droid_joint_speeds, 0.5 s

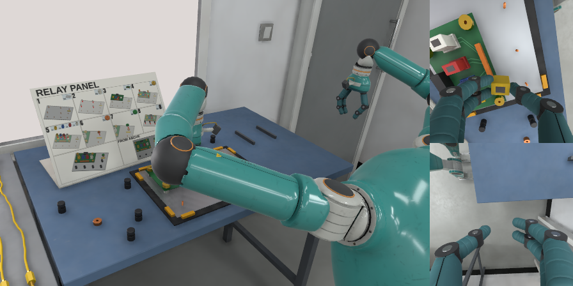R joints 115 97 -54 104 112 -112 42, 445 -359 178, 0 1 -100, 100 -1 0, 34, tips 0 -26 146, 12 25 146, -12 25 147. L joints 123 85 -76 101 106 -96 22, 513 296 95, 0 -1 -100, -92 38 0, 22, tips 0 19 145, 12 -20 146, -12 -20 146. Torso joints 350. Base. Camera -206 775 623, 70 -55 -46, -58 -81 8

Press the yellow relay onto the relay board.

[0.00, 0.00, 0.00, 0.01, 0.00, 0.00, 0.00, 0.74, 0.000, 0.000, 0.000, 0.000, 0.000, 0.000, 0.000, 0.000, 0.000, -0.01, -0.26, -0.13, -0.74, -0.11, 0.02, 0.18, 0.95, 0.000, 0.001, 0.002, 0.000, 0.000, 0.000, 0.000, 0.000, 0.000, 0.002, 0.000, 0.000, 0.000]
